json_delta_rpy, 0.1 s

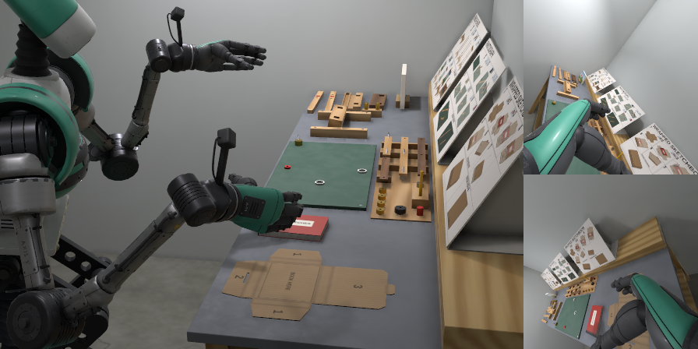R 461 -268 255, 18 96 -19, 91 -24 -33, 96, tips 15 -12 123, 21 106 124, 4 106 125, -13 107 122, -28 104 102. L 515 239 380, 88 -41 -22, -44 -90 -7, 96, tips 15 12 123, 21 -106 124, 4 -106 125, -13 -107 122, -28 -104 102. Base. Camera 289 -1422 724, 13 93 -35, 99 -15 -2

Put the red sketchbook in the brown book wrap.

{"right": {"position": {"x": -1.8, "y": -3.1, "z": -3.7}, "rotation": {"roll": -2.4, "pitch": -1.8, "yaw": 1.5}}, "left": {"position": {"x": 5.6, "y": -5.4, "z": -7.6}, "rotation": {"roll": 1.0, "pitch": 1.8, "yaw": 0.5}}, "base": {"forward": 0.1, "left": 0.1, "turn_left": 0.0}}
